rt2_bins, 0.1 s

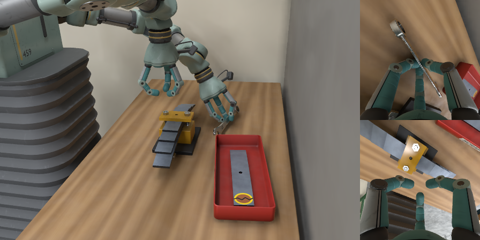R 446 44 1012, 0 0 -100, 0 -100 0, 27, tips 0 -22 132, 19 11 132, -18 11 132. L 607 218 863, 48 -9 -87, 85 -20 49, 1, tips 0 12 146, 6 -4 145, -5 -4 146. Base. Camera 698 -824 1368, -21 87 -44, 98 21 -4

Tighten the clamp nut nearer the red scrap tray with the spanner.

0 128 128 128 128 128 128 207 128 128 128 128 128 128 128 128 128 128 129 128 126 123 130 244 128 128 128 128 128 128 128 128 128 128 128 128
